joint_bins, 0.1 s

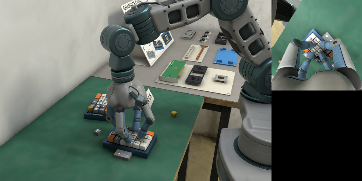R joints 100 -112 31 85 -16 71 47, 417 -39 51, -14 6 -99, 92 -35 -15, 29, tips 0 -26 157, 27 0 158, 0 22 155, -26 0 157. Torso joints 529. Base. Camera 405 639 530, 0 -89 -46, -100 -1 1

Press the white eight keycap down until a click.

128 128 128 128 128 128 128 55 128 128 128 128 128 128 128 128 128 128 128 128 128 128 128 128
